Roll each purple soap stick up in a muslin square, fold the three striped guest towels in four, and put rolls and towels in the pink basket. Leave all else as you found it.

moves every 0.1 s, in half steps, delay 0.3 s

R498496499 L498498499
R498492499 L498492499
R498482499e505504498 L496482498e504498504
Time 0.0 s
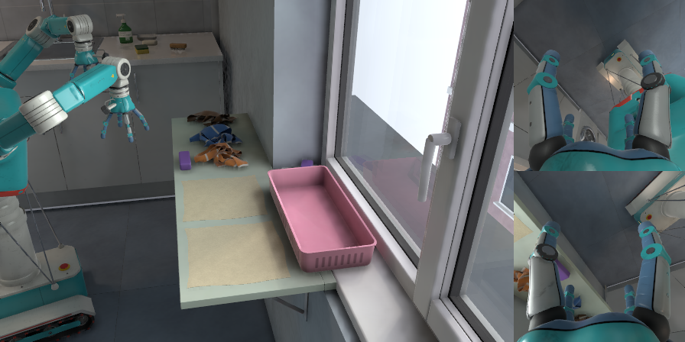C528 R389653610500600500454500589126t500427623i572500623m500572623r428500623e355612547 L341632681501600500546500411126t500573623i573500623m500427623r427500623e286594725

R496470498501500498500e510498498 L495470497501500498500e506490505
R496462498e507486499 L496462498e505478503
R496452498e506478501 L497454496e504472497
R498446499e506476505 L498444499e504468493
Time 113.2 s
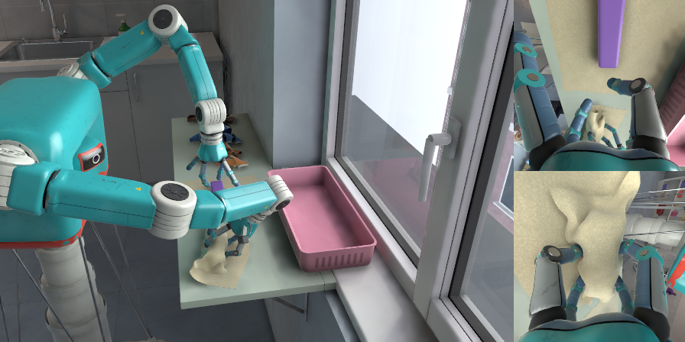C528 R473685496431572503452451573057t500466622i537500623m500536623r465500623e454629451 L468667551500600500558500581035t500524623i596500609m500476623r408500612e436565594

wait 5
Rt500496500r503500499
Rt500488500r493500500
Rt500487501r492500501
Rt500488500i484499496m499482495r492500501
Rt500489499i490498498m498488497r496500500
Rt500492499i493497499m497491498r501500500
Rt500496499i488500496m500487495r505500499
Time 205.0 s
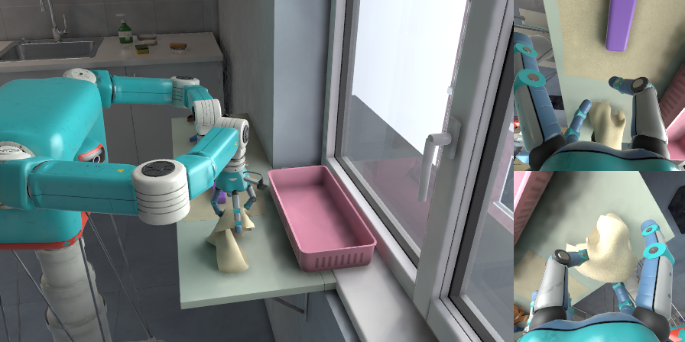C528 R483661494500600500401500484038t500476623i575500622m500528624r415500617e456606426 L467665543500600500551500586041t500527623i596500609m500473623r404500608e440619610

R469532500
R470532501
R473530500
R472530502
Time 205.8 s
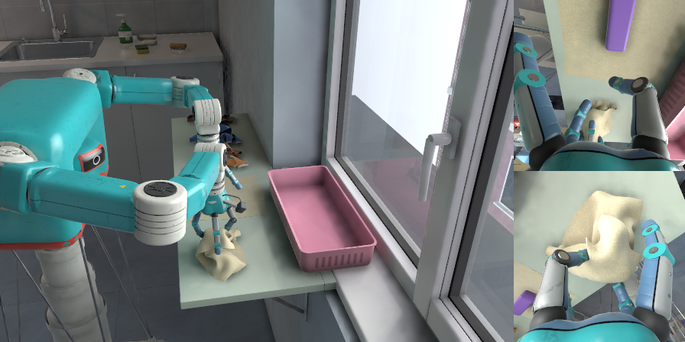C528 R470676494500600500401500484038t500477623i575500622m500528624r415500617e455615423 L467665544500600500551500586041t500527623i596500609m500473623r404500608e440619610

R493520501
R496514498
R498508499
hold
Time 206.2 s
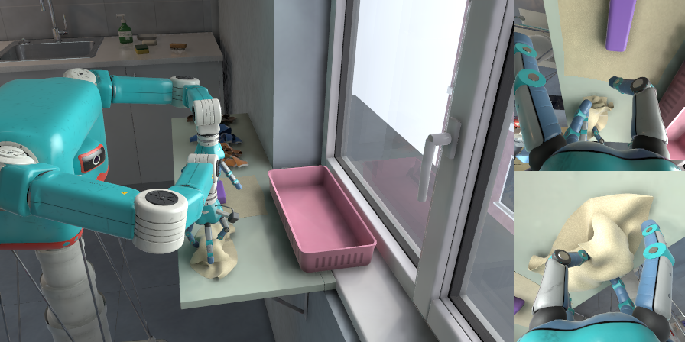C528 R467683494500600500401500484037t500477623i575500622m500528624r415500617e455618424 L466665544500600500551500586041t500527623i596500609m500473623r404500608e440619610

R498500499
hold
hold
hold
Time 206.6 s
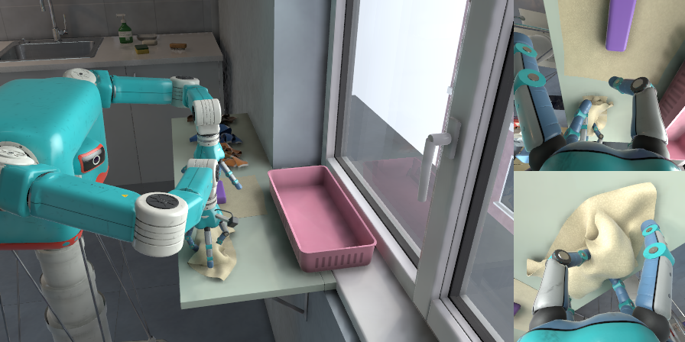C528 R467685494500600500401500484037t500477623i575500622m500528624r414500617e455619423 L466665544501600500551500586041t500527623i596500609m500473623r404500608e440619610

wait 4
R504484502
R508468502
R514452503
R516444504
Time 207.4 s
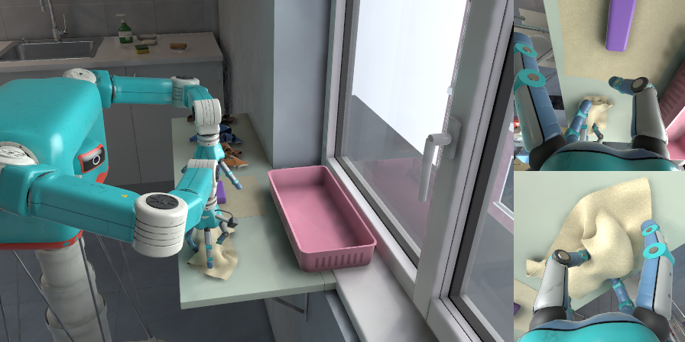C528 R467685494500600500401500484037t500477623i575500622m500528624r414500617e455619423 L466665543501600500551500586041t500527623i596500609m500473623r404500608e440619610

R520438505
R518438504
R519438503e503464508
R519438503e502462505
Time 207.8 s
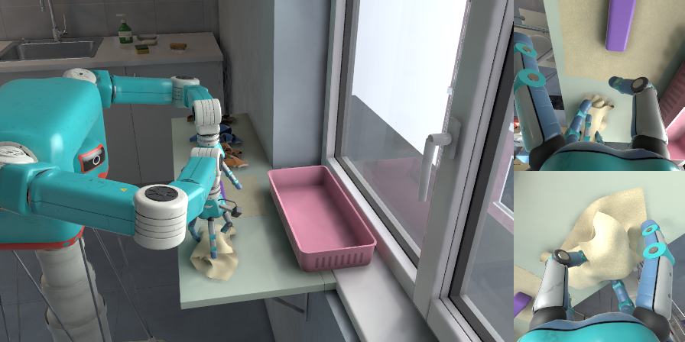C528 R470675495500600500401500484037t500477623i575500622m500528624r415500617e456613424 L467665543500600500551500586041t500527623i596500609m500473623r404500608e440619610

R521438504e502464505
R522440504
R524442505
R526444506
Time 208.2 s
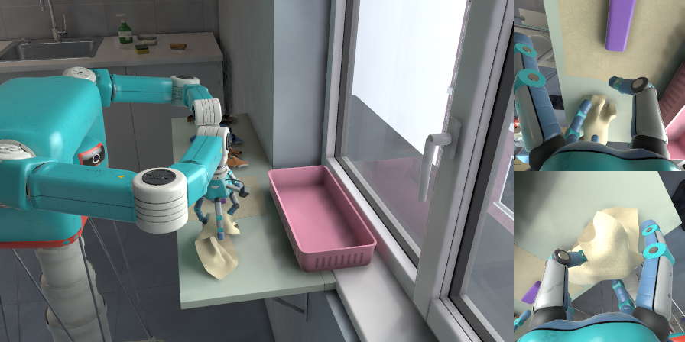C528 R475662495500600500401500483037t500477623i575500622m500528624r415500617e456605426 L466665544501600500551500586041t500527623i596500609m500473623r404500608e440619610

R529442505
R530444506
R533448505
R535452506
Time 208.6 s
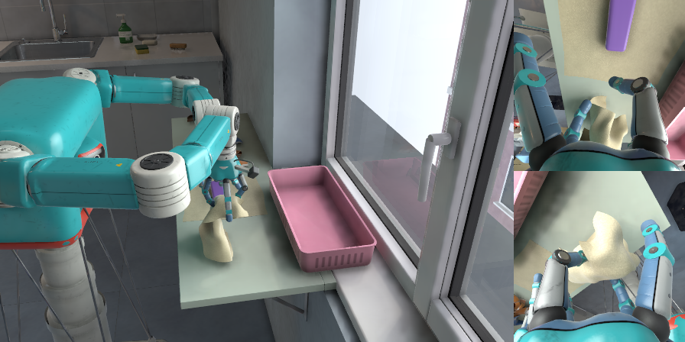C528 R481649497500600500401500484037t500477623i575500622m500528624r415500617e457599429 L466665543501600500551500586041t500527623i596500609m500473623r404500608e440619610

R538462508
R545474509
R554484509
R554492509
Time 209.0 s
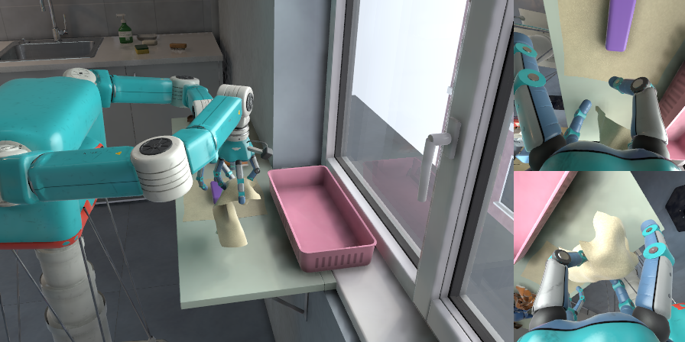C528 R489639498500600500401500484037t500477623i575500622m500528624r415500617e457594434 L467665543501600500551500586041t500527623i596500609m500473623r404500608e440619610

R543494508
R530494506
R514496503
hold
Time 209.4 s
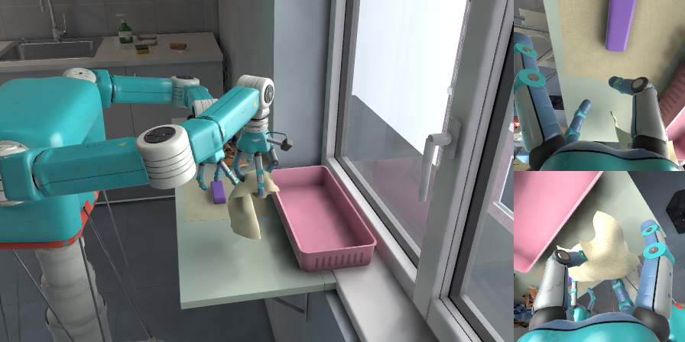C528 R501637500499600500401499484037t500477623i575500622m500528624r415500617e458593444 L467665544501600500551500586041t500527623i596500609m500473623r404500608e440619610

hold
hold
hold
hold
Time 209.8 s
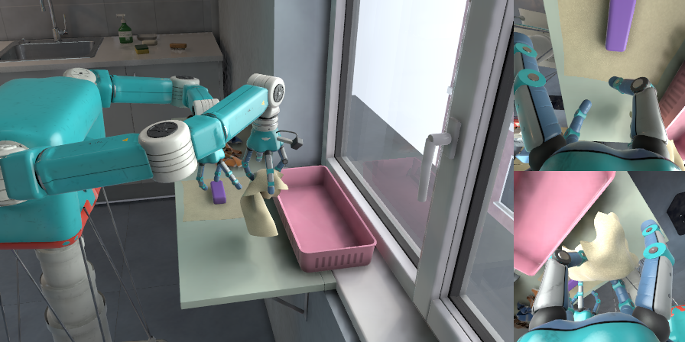C528 R504637500500600500401500483037t500477623i575500622m500528624r415500617e457593446 L467665543501600500551500586041t500527623i596500609m500473623r404500608e440619610

hold
hold
hold
hold
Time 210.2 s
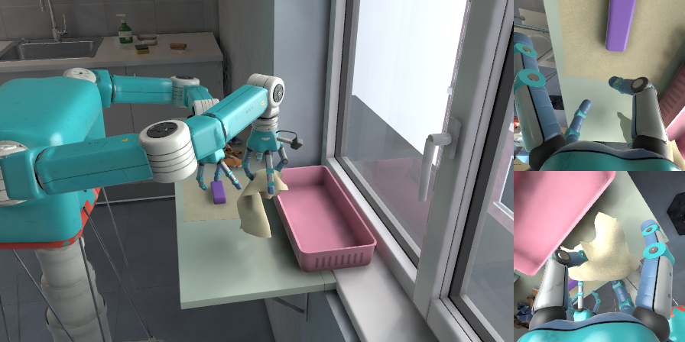C528 R504637500500600500401500484037t500477623i575500622m500528624r415500617e458593445 L467665543500600500551500586041t500527623i596500609m500473623r404500608e440619610

hold
hold
hold
hold
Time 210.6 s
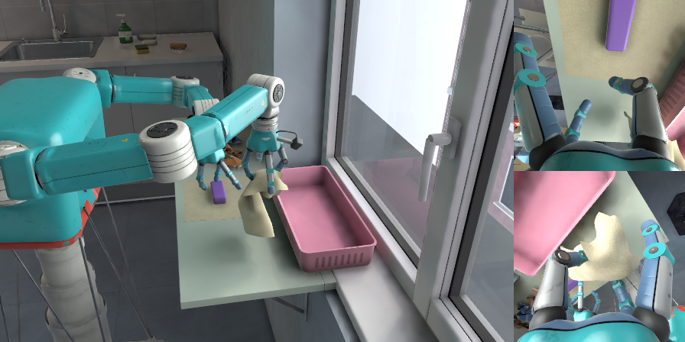C528 R504637500500600500401500484037t500477623i575500622m500528624r415500617e458593445 L467665544500600500551500586041t500527623i596500609m500473623r404500608e440619610

hold
hold
hold
hold
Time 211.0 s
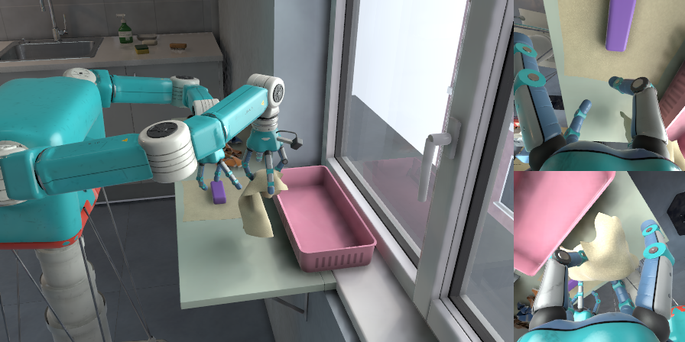C528 R504637500500600500401500484037t500477623i575500622m500528624r415500617e458593445 L467665544500600500551500586041t500527623i596500609m500473623r404500608e440619610

hold
hold
hold
hold
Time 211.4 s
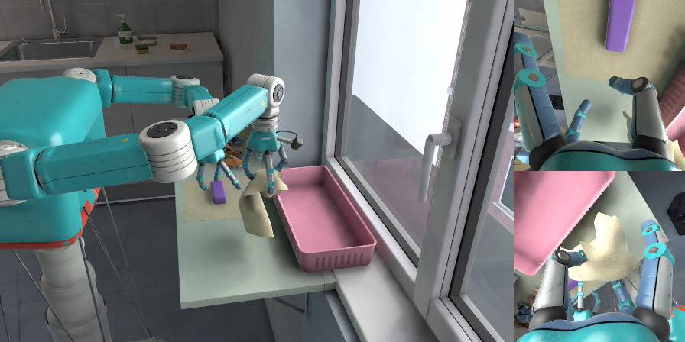C528 R504637500500600500401500484037t500477623i575500622m500528624r415500617e458593445 L467665544500600500551500586041t500527623i596500609m500473623r404500608e440619610

hold
hold
hold
hold
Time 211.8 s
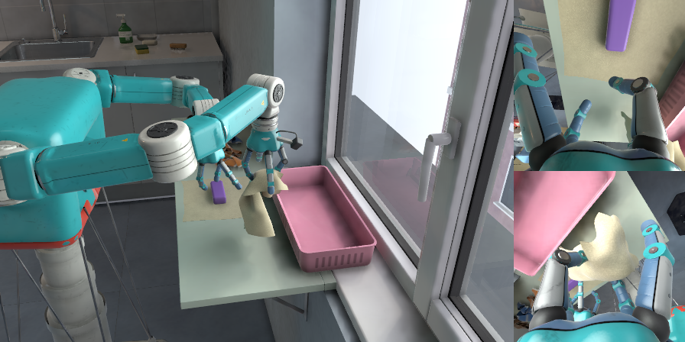C528 R504637500500600500401500484037t500477623i575500622m500528624r415500617e458593445 L467665544500600500551500586041t500527623i596500609m500473623r404500608e440619610

hold
hold
hold
hold
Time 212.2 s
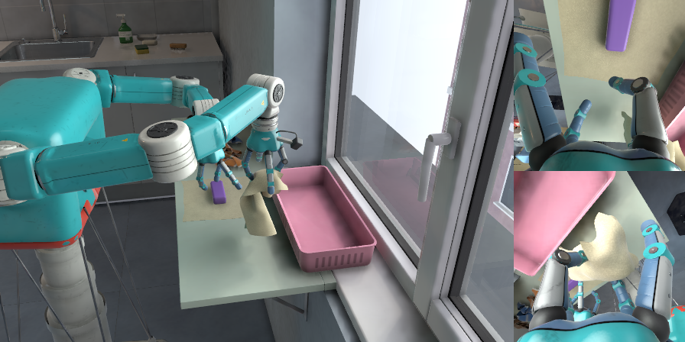C528 R504637500500600500401500484037t500477623i575500622m500528624r415500617e458593445 L467665544500600500551500586041t500527623i596500609m500473623r404500608e440619610

hold
hold
hold
hold
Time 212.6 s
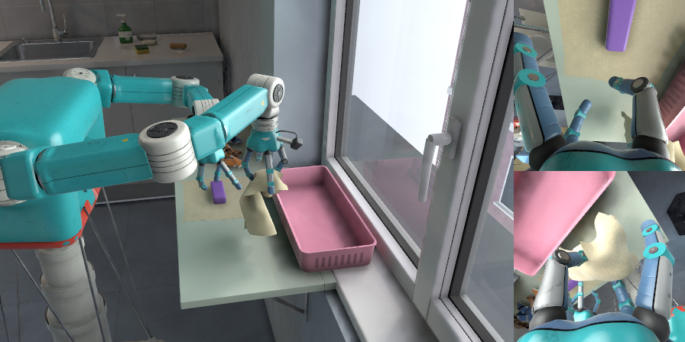C528 R504637500500600500401500484037t500477623i575500622m500528624r415500617e458593445 L467665544500600500551500586041t500527623i596500609m500473623r404500608e440619610

hold
hold
hold
hold
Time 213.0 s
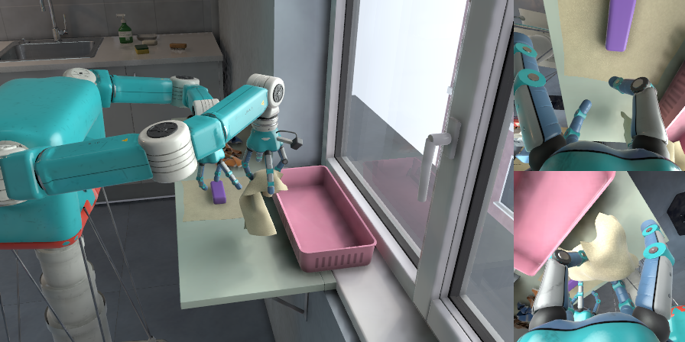C528 R504637500500600500401500484037t500477623i575500622m500528624r415500617e458593445 L467665544500600500551500586041t500527623i596500609m500473623r404500608e440619610

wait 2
R496506500
R494516499
R492526498e501508489
R490532497
R481532497
R475530496
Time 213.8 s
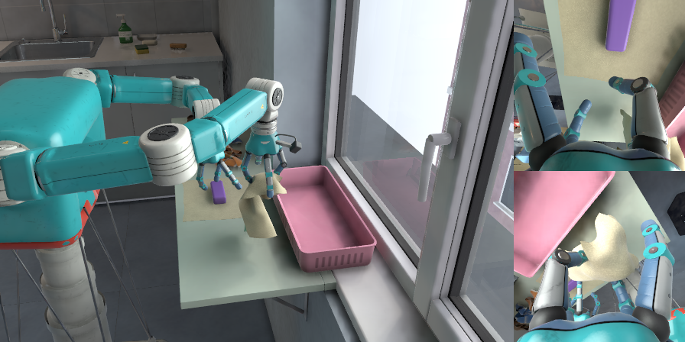C528 R503641500500600500401500484037t500477623i575500622m500528624r415500617e458595444 L467665544500600500551500586041t500527623i596500609m500473623r404500608e440619610

R467528495
R461528494
R461526494
R461526494
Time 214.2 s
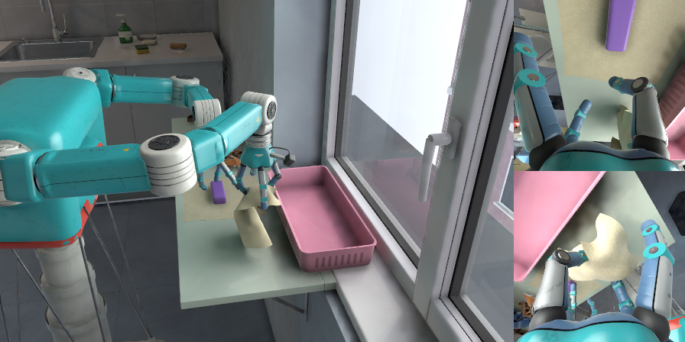C528 R498649500500600500401500484037t500477623i575500622m500528624r415500617e458599439 L467665544500600500551500586041t500527623i596500609m500473623r404500608e440619610

R461526494
R460526496
R461526494
R461528494
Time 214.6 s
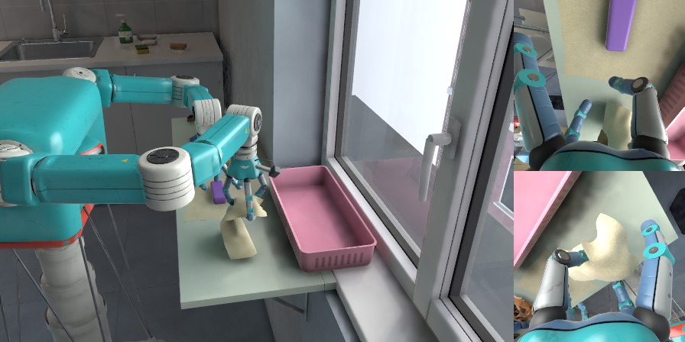C528 R490655498500600500401500484037t500477623i575500622m500528624r415500617e458603433 L467665544500600500551500586041t500527623i596500609m500473623r404500608e440619610

R460526496
R461526494
R461526494e497510487
R460528496
